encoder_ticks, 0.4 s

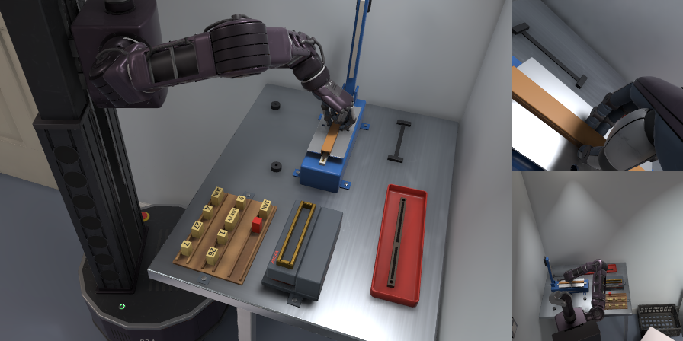R joints 122 28 -129 112 68 -67 109, 530 -105 92, 2 0 -100, 94 -35 2, 16, tips 12 25 104, 20 54 106, 5 54 105, -8 35 47, -18 35 43. Torso joints 563. Base. Camera 350 -996 778, 0 73 -68, 100 1 0
3434,2366,579,3318,2823,1289,3287,16,12,25,104,20,54,106,5,54,105,-8,35,47,-18,35,43,563,0,0,2048

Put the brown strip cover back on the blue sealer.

3415,2365,575,3319,2801,1292,3303,2,14,38,100,19,47,104,5,49,103,-8,34,48,-18,34,44,563,0,0,2048
